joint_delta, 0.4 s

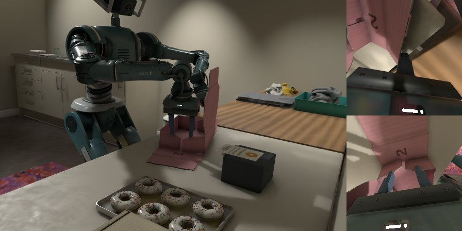R joints 75 42 -71 69 87 -91 -79, 559 -275 872, -3 18 -98, -97 -24 -1, 55. L joints 81 42 -102 111 50 -56 101, 501 110 829, 48 -22 -85, -22 91 -36, 0. Torso joints 346. Base. Camera 983 -1088 1157, -48 84 -24, 86 50 5

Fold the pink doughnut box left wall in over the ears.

R494495496491498505495501 L515486533501534498501526 B500500500
